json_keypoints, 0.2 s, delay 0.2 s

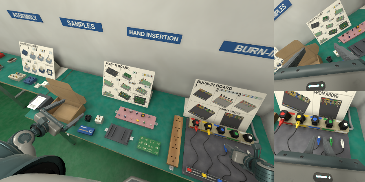R 503 -461 62, 65 -2 -76, -4 -100 0, 33. L 404 488 240, 91 -7 -42, -24 -90 -37, 128. Base. Camera 128 20 840, 64 18 -75, 27 -96 0
{"right": {"points": [425.5, -458.5, 153.3, 504.0, -435.0, 61.8, 501.8, -487.7, 61.6]}, "left": {"points": [295.4, 496.3, 289.7, 386.1, 421.2, 212.2, 422.1, 553.9, 267.1]}, "base": [0.0, 0.0, 0.000]}

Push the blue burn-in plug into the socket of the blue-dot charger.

{"right": {"points": [433.9, -459.2, 117.9, 512.6, -436.4, 26.4, 510.4, -489.1, 26.5]}, "left": {"points": [295.1, 496.2, 289.7, 386.0, 421.1, 212.4, 421.8, 553.8, 267.2]}, "base": [0.1, 0.0, 0.000]}
